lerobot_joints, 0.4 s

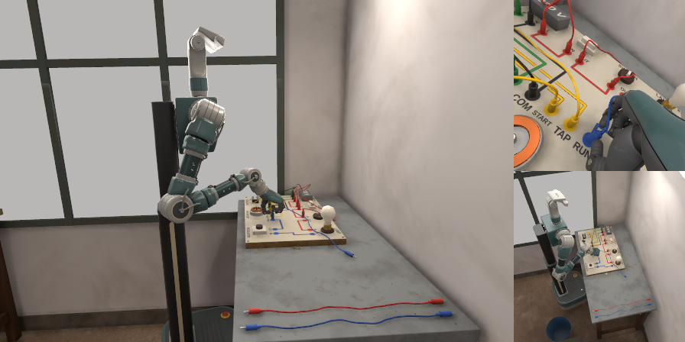R joints -28 12 -15 134 -5 -67 27, 326 -91 852, 1 15 -99, 100 -7 0, 9, tips 17 30 106, 17 64 108, 7 43 73, -10 41 64, -22 39 59. Torso joints 788. Base. Camera -75 -1246 1323, 27 94 -22, 96 -28 -2
{"j1.pos": -27.5, "j2.pos": 12.4, "j3.pos": -15.3, "j4.pos": 134.0, "j5.pos": -5.1, "j6.pos": -67.4, "j7.pos": 27.5, "grip.pos": 10, "thumb_x.pos": 17.1, "thumb_y.pos": 29.6, "thumb_z.pos": 106.3, "index_x.pos": 17.5, "index_y.pos": 64.5, "index_z.pos": 108.1, "middle_x.pos": 6.7, "middle_y.pos": 43.4, "middle_z.pos": 73.4, "ring_x.pos": -9.7, "ring_y.pos": 40.7, "ring_z.pos": 63.9, "little_x.pos": -21.6, "little_y.pos": 39.5, "little_z.pos": 58.6, "t1.pos": 788.4, "forward.pos": 0.0, "left.pos": 0.0, "turn_left.pos": 0.0}

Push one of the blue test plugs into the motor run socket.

{"j1.pos": -27.6, "j2.pos": 12.5, "j3.pos": -15.5, "j4.pos": 133.6, "j5.pos": -5.3, "j6.pos": -66.3, "j7.pos": 27.3, "grip.pos": 1, "thumb_x.pos": 18.1, "thumb_y.pos": 34.0, "thumb_z.pos": 106.3, "index_x.pos": 19.2, "index_y.pos": 55.9, "index_z.pos": 108.1, "middle_x.pos": 6.6, "middle_y.pos": 43.4, "middle_z.pos": 73.9, "ring_x.pos": -9.8, "ring_y.pos": 40.3, "ring_z.pos": 66.2, "little_x.pos": -21.3, "little_y.pos": 39.2, "little_z.pos": 59.9, "t1.pos": 788.4, "forward.pos": 0.1, "left.pos": -0.1, "turn_left.pos": 0.0}
